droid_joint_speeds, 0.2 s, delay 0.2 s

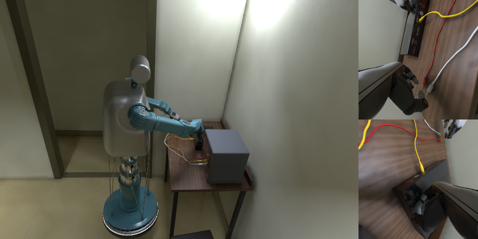R joints 72 -2 -98 48 59 -45 -31, 586 4 62, 42 -41 -81, 16 91 -38, 0, tips 17 39 106, 20 48 107, 7 45 63. L joints 5 51 -24 101 20 -39 -3, 462 387 37, 25 39 -88, -84 53 -1, 11, tips 17 -28 107, 17 -66 108, 7 -43 74. Torso joints 366. Base. Camera -92 -1327 1149, 28 81 -51, 96 -27 8

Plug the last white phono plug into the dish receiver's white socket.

[0.00, 0.00, 0.00, 0.00, 0.00, 0.00, 0.00, 1.00, 0.000, 0.000, 0.000, 0.000, 0.000, 0.000, 0.000, 0.000, 0.000, 0.09, 0.05, -0.09, 0.09, 0.07, -0.34, -0.06, 0.63, -0.007, 0.044, 0.037, -0.007, -0.056, 0.048, 0.000, 0.000, 0.000, 0.000, 0.000, 0.000, 0.00]
